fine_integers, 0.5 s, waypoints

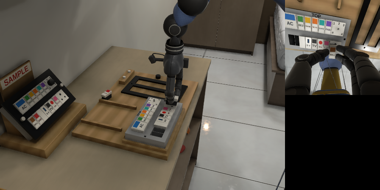R 650 -27 122, 0 -3 -100, -8 -100 3, 18, tips 0 -21 176, 15 20 178, -15 19 177. Base. Camera 587 876 697, 16 -83 -54, -98 -18 -1
64999,-2676,12237,31123,-1303,-25,1766,0,-2069,17622,1517,1969,17778,-1517,1925,17746,0,0,0

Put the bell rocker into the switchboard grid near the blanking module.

67435,9326,12316,31161,-2334,-7,271,0,-1404,17381,1517,1446,17605,-1517,1475,17624,5,7,2
